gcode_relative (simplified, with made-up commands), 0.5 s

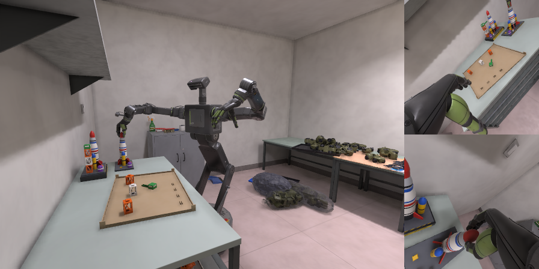R 544 -381 239, 1 0 -100, 16 -99 0, 22, tips 12 28 124, 24 63 125, 7 66 125, -10 42 56, -22 41 51. L 443 501 364, 1 -1 -100, -76 65 -1, 96, tips 15 12 123, 21 -106 124, 4 -106 125, -13 -107 122, -28 -104 102. Base. Camera 1213 1003 459, -75 -64 -15, -65 76 0

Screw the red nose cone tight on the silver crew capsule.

T1 G91 G1 X0.1 Y-1.2 Z0.2 A-0.3 B-0.2 C1.2 S7.1
T1 M100 (thumb) 0.3 -1.8 1.5
T1 M100 (middle) 0.2 1.0 -0.4
T1 M100 (ring) -1.0 1.8 -0.4
T1 M100 (little) -0.6 1.7 -1.6
T2 G91 G1 X-0.4 Y-0.3 Z0.3
